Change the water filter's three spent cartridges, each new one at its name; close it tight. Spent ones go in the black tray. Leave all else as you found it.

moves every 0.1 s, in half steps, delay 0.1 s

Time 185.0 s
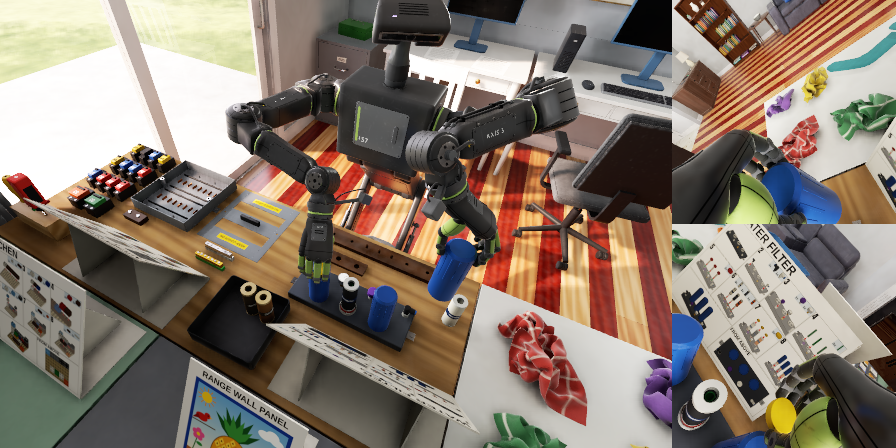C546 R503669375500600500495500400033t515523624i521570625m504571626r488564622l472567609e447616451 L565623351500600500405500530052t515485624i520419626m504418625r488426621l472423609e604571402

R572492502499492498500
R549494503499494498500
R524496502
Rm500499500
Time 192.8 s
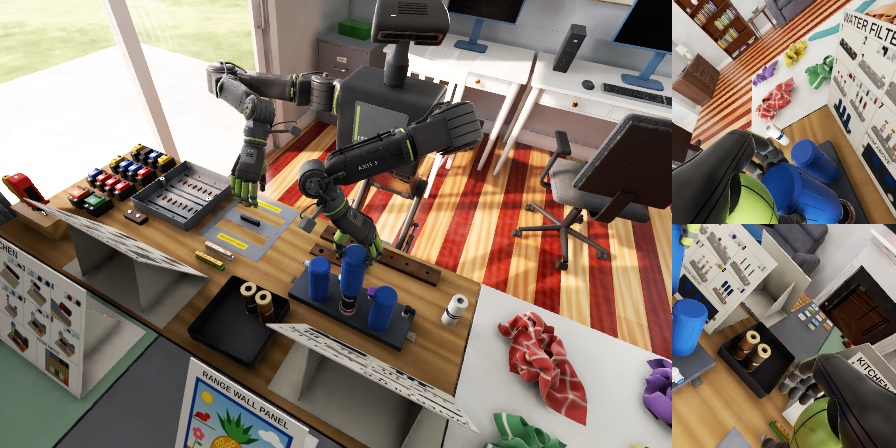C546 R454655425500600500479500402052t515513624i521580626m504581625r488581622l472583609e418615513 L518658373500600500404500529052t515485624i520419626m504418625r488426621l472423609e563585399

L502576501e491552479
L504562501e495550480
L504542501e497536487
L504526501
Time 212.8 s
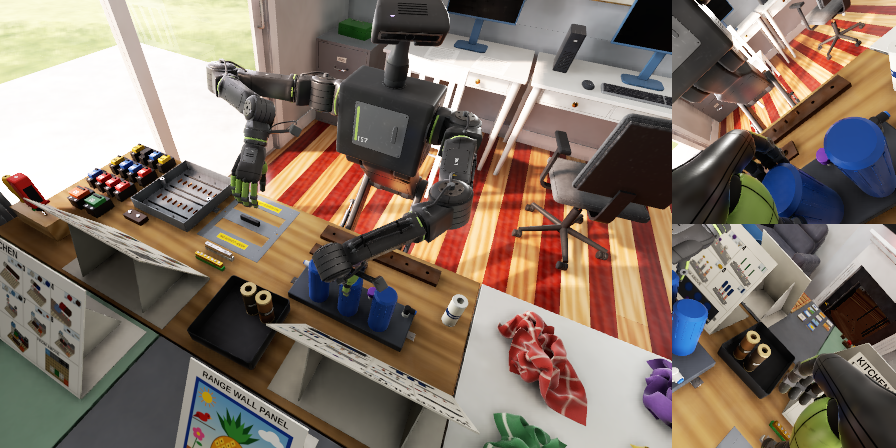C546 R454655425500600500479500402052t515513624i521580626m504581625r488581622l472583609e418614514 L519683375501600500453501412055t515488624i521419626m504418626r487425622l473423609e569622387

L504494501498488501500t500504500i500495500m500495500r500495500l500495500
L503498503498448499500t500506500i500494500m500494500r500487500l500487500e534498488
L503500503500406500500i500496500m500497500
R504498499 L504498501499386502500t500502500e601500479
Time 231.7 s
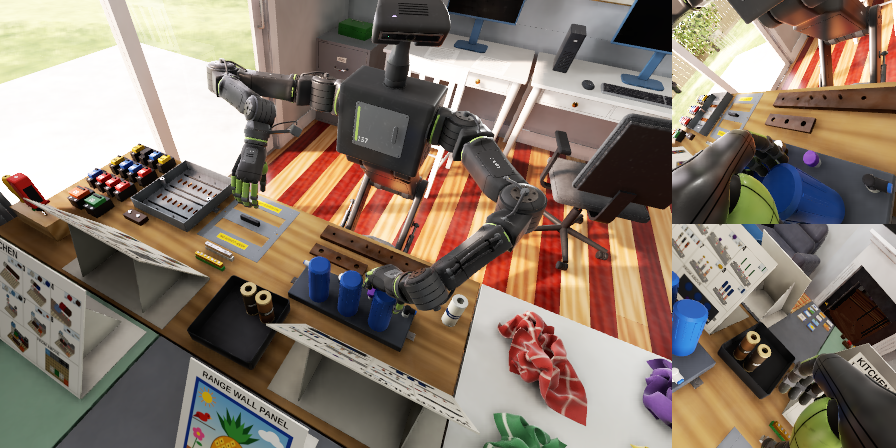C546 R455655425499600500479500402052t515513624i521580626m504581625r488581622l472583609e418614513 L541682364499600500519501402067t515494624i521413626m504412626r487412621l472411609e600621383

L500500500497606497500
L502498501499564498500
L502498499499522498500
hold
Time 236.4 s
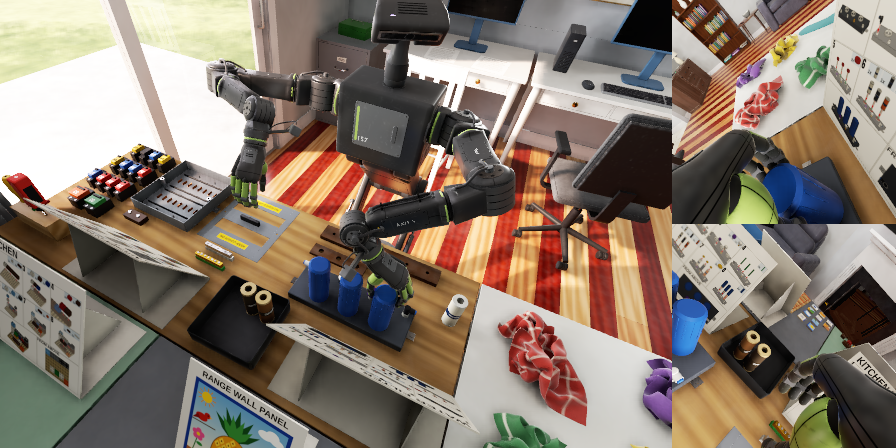C546 R454655425500600500479500402052t515513624i521580626m504581625r488581622l472583609e418614513 L540682363500600499403500524054t514488624i521420625m505419626r487424621l472422609e585609384

Lt504490499e493494502
Lt504489499
L502498501
Lt503491500i500503500m500503500
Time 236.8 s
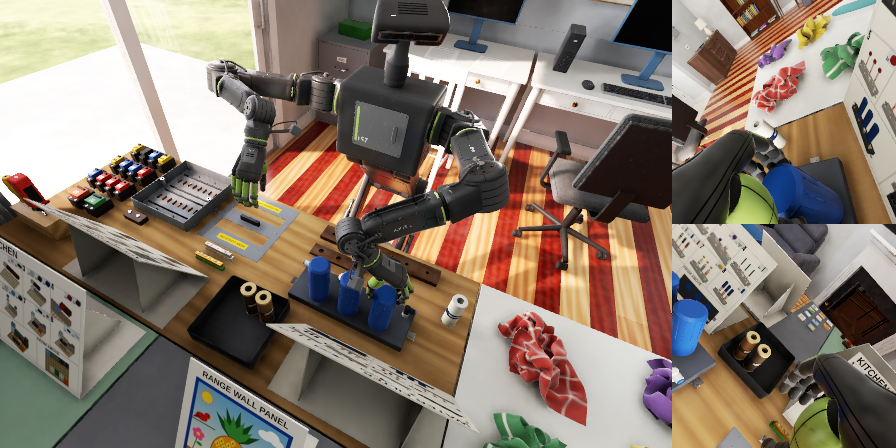C546 R455655425500600500479500402052t515513624i521580626m504581625r488581622l472583609e418614513 L540682363500600499401501512054t514488624i521420625m504419625r487424621l472422609e583608385

L502498499501502502500t501497500i500501500m500501500
L502498499503504503500t499501500i500499500m500499500r500499500l500499500
L502498499501506502500t500503500i500497500m500497500r500497500l500497500
L501498498502510501500t500505500i500495500m500495500r500494500l500494500
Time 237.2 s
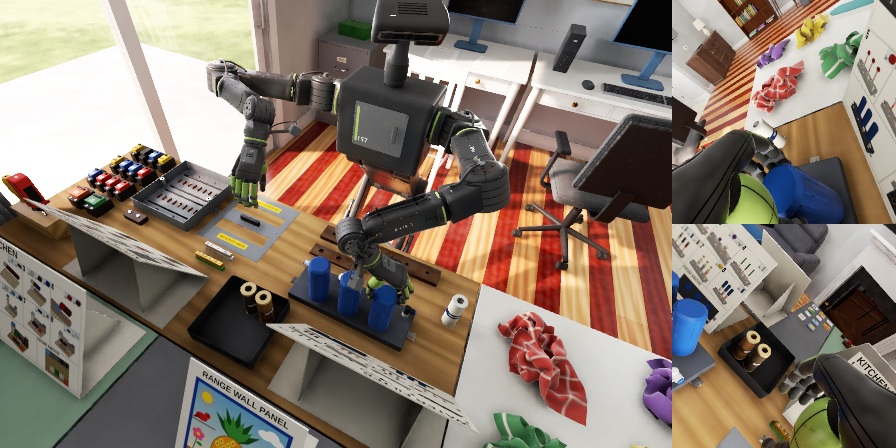C546 R455655425500600500479500402052t515513624i521580626m504581625r488581622l472583609e418614513 L540682363500600500401500513056t515489624i521419626m504419626r487424621l472422609e583608385

L500498500500548500500t500505500i500494500m500495500r500489500l501491500
L499498504499590502500i500496500
L501498504499612502500t501501500e555468502
L501498504498616501500t501500500r500498500
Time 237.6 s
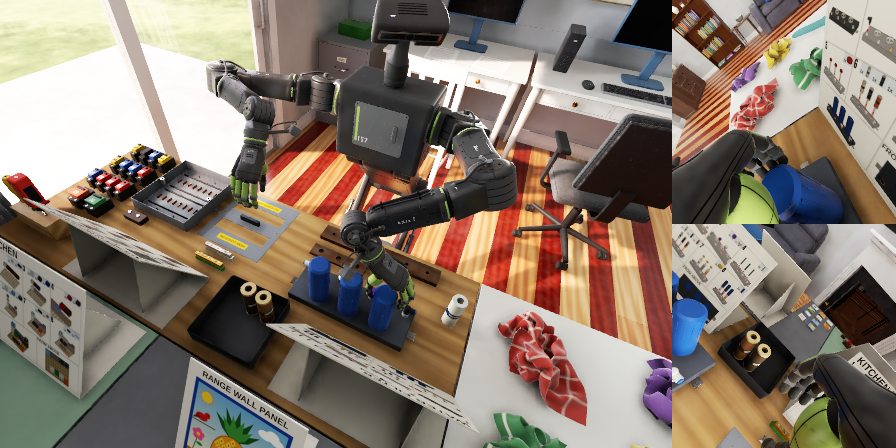C546 R454655425500600500479500402052t515513624i521580626m504581625r488581622l472583609e418614514 L539682363500600501412499548066t514494624i521413626m504413625r487414622l473413609e587605385

L501498504498616501500
L501498504500616500500
L503498505500616500500
L503498503499614502500
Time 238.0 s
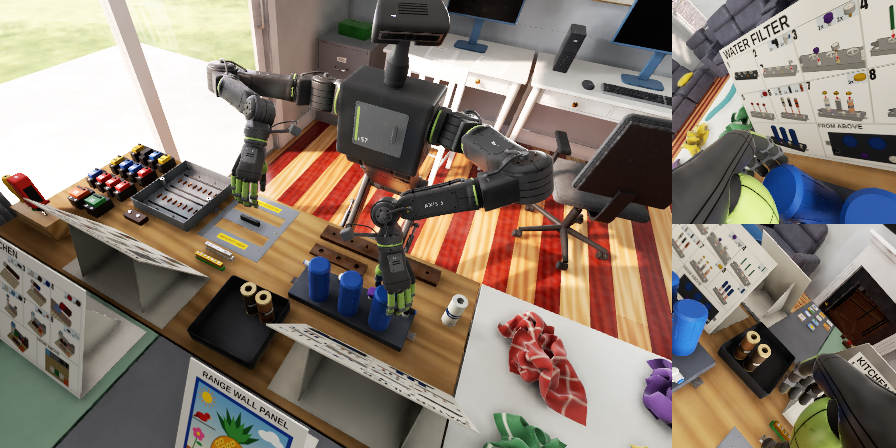C546 R455655425500600500479500402052t515513624i521580626m504581625r488581622l472583609e418614514 L539682364500600501482499598067t515494624i521413626m504413625r487412622l473412609e605601386

L505498503499604502500
L506498502499592502500
L504498501499582502500e548500521
L502498501499568502500
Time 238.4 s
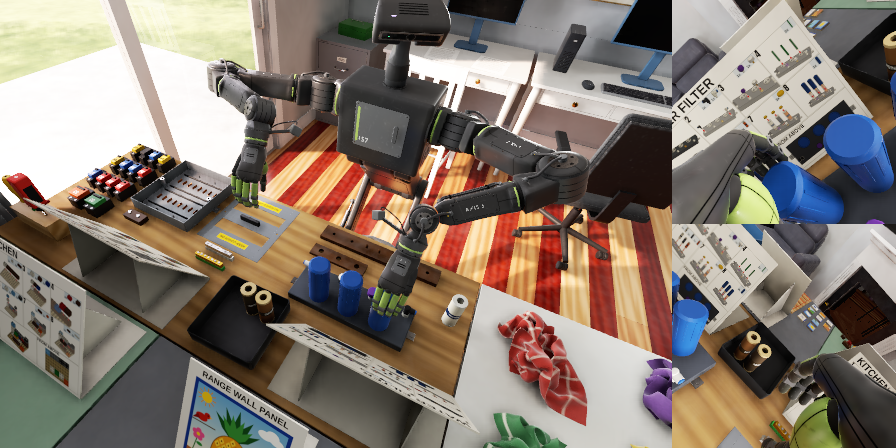C546 R455655425500600500479500402052t515513624i521580626m504581625r488581622l472583609e418614514 L540682365501600501558499581067t515494624i521413626m504413625r487412622l473412609e625604391

L502498501501556502500
L502498499501550502500
L502496499499550502500e510516501
L502498499498554499500e515538498
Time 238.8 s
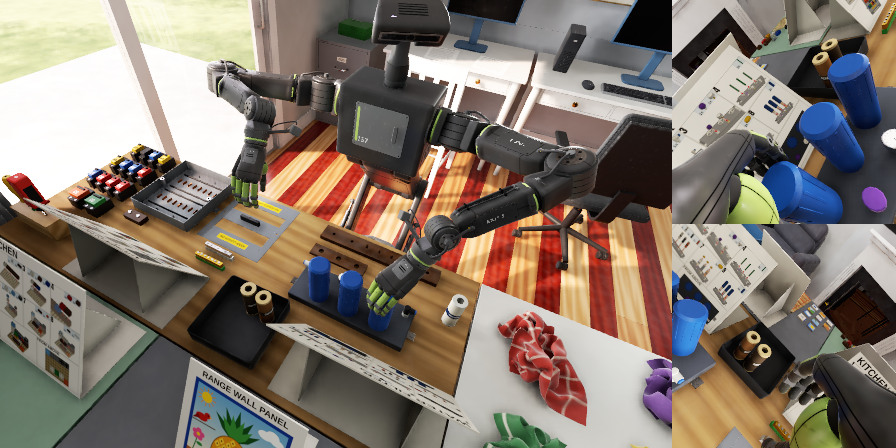C546 R455655425500600500479500402052t515513624i521580626m504581625r488581622l472583609e418614513 L540682365500600501588500547067t515494624i521413626m504413625r487412622l473412609e629603393

L504498499498556499500
L504498501499558502500
L501496502499560502500
L501498502500572500500
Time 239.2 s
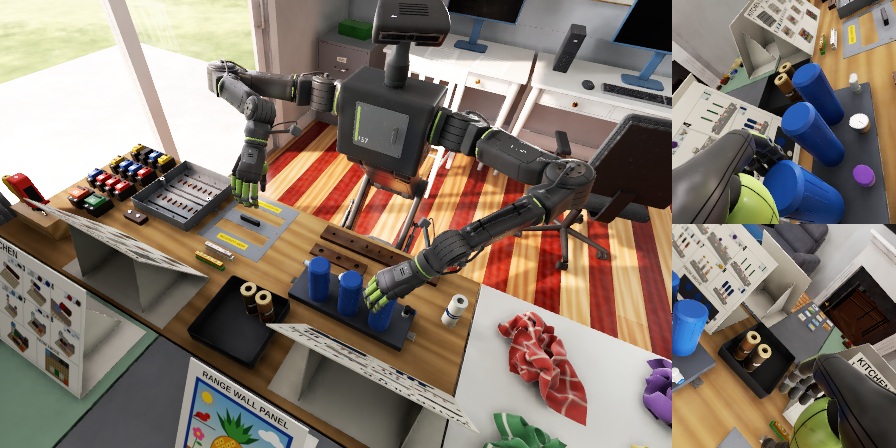C546 R455655425499600500479500402052t515513624i521580626m504581625r488581622l472583609e418614513 L540682364500600501600500507067t515494624i521413626m504413625r487412622l473412609e631611392

L501498502498586499500e451530475
L502500501498598501500
L502498501499608502500e411514470
L502500501500614500500
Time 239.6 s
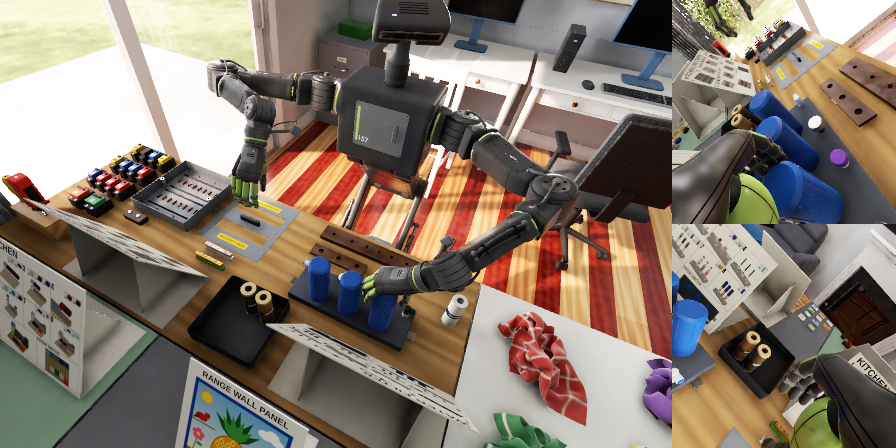C546 R455655425499600500479500402052t515513624i521580626m504581625r488581622l472583609e418613513 L541682364500600500585500448067t515494624i521413626m504413625r487412622l473412609e622618387

L502498501498618499500
L502498501498618499500e387504489
L501498498496616499500
L501498498496598499500e417494501
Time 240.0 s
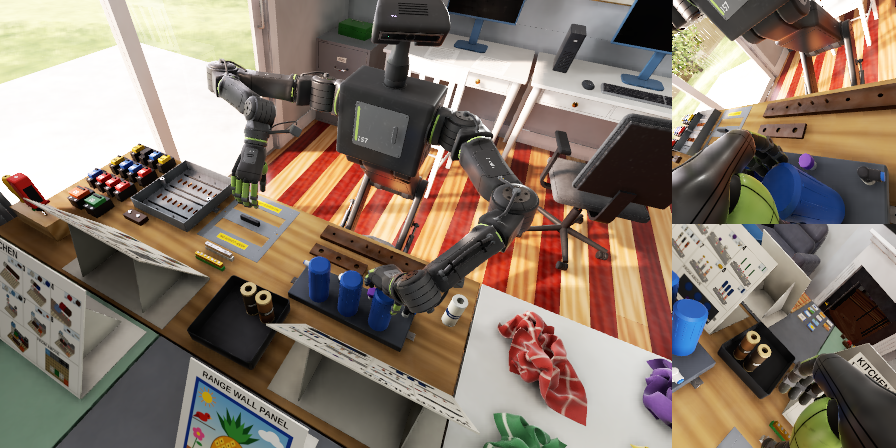C546 R455655425499600500479500402052t515513624i521580626m504581625r488581622l472583609e418614513 L541682364498600501514502401067t515494624i521413626m504413625r487412622l473412609e599620383

L502498501499554498500
hold
L504500499499502498500
hold
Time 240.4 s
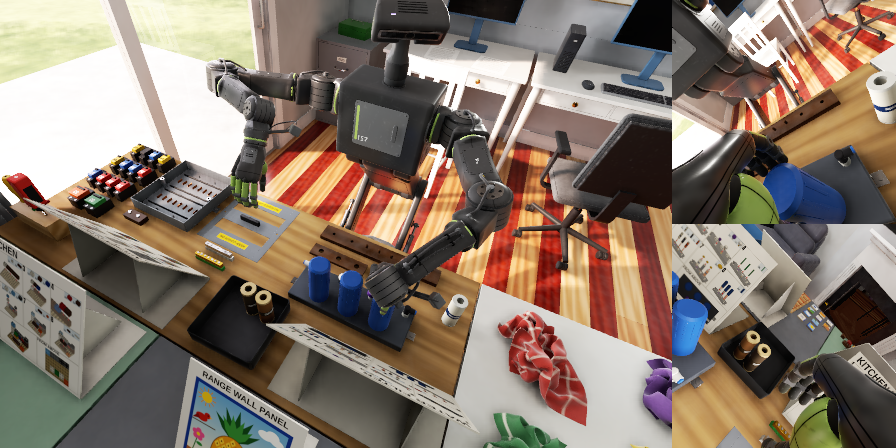C546 R455655425500600500479500402052t515513624i521580626m504581625r488581622l472583609e418613514 L541682364499600501469501405067t515494624i521413626m504413625r487412622l473412609e589620383

hold
Lt500495500i500504500m500505500r500505500l499505500
hold
Lt500495500i500504500m500505500r500505500l499505500
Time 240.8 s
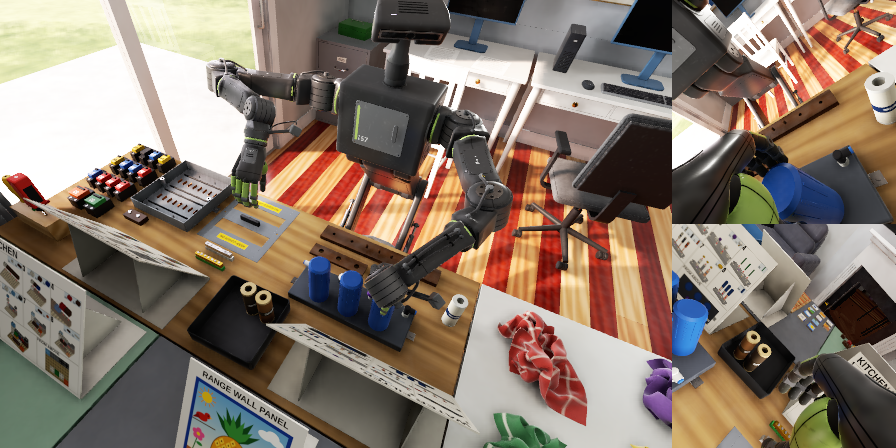C546 R455655425500600500479500402052t515513624i521580626m504581625r488581622l472583609e418613514 L541682364500600501469501405063t515492624i521414626m504415625r487415622l473415609e588620383

Lt500495500i500504500m500504500r500504500
Lt500501500i500501500m500501500r500504500l500502500
Lt500493500i500503500m500502500r500504500
Lt501481498i500509499m500505499
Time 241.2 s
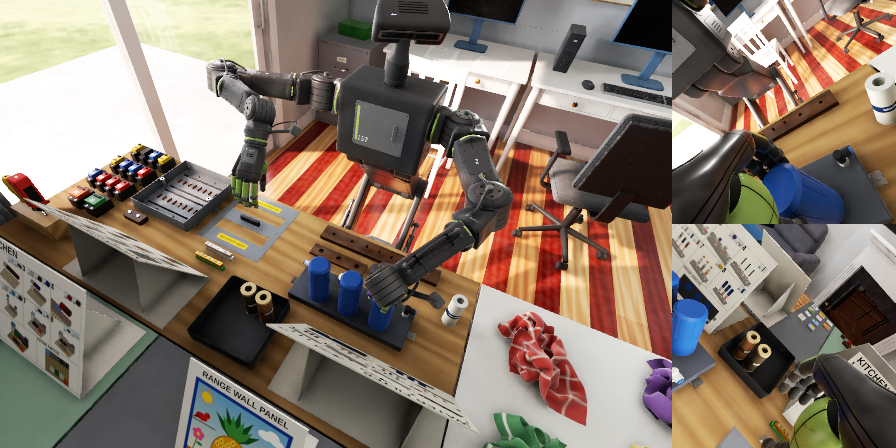C546 R455655425500600500479500402052t515513624i521580626m504581625r488581622l472583609e418613514 L541682364500600501469501405057t515489624i521418626m504417626r487420622l472419609e588620383

Lt502470494i500515498m500509498
L503498503498482499500t502475495i500513498
L503498505498436499500t502477496i499514498m500511498r500503500l500504500
Re501502498 L503498505498398501500t501482497i499511499m500508499e583500499
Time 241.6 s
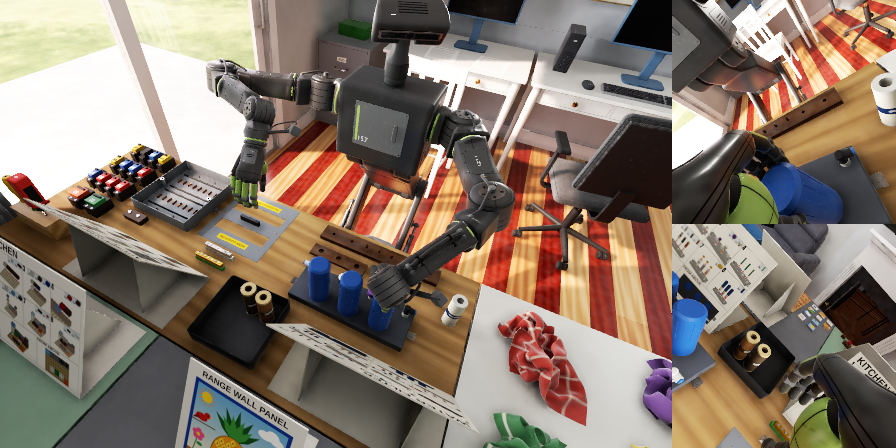C546 R454655425500600500479500402052t515513624i521580626m504581625r488581622l472583609e418613514 L541682363500600500480500402052t515485624i522419625m504418625r488422622l472420609e589620383

L503496505499384502500t500486498i499508499m500507499
L503496503499382502500t500490499i499506500m501506500e610490515
L501498502499382502500t500492499m501505499
L499498502499386502500t501493500i500505500r500501500
